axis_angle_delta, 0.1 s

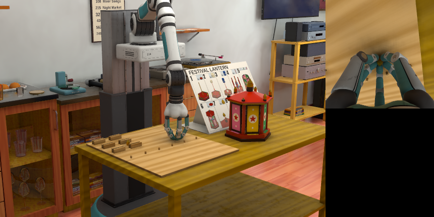R 571 -243 26, 0 0 -100, 98 20 0, 17, tips 0 -17 147, 16 -5 147, 10 13 147, -9 12 147, -14 -4 147. Base. Camera 1928 -1527 605, -73 65 -24, 67 75 0

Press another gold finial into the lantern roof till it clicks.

position: 0.0 0.0 0.0; gripper: 0.0; thumb: 0.0 0.5 0.0; index: -0.5 0.2 0.0; middle: -0.3 -0.5 0.0; ring: 0.4 -0.5 -0.1; little: 0.6 0.2 -0.1
base: 0.0 0.0 0.0
